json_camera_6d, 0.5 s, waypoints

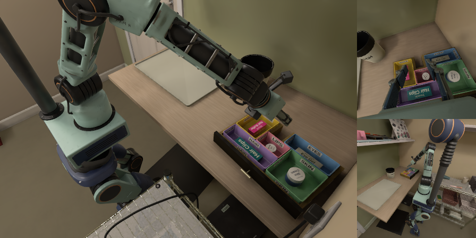R 314 -13 713, 60 24 76, 56 55 -62, 60. Base. Camera 712, -7 -68 -73
{"arm": {"position": [0.314, -0.013, 0.713], "rotation": [0.568, -0.800, -0.194, 0.562, 0.549, -0.619], "gripper": 0.060}, "base": [0.000, 0.000, 0.000]}

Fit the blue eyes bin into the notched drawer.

{"done": true}
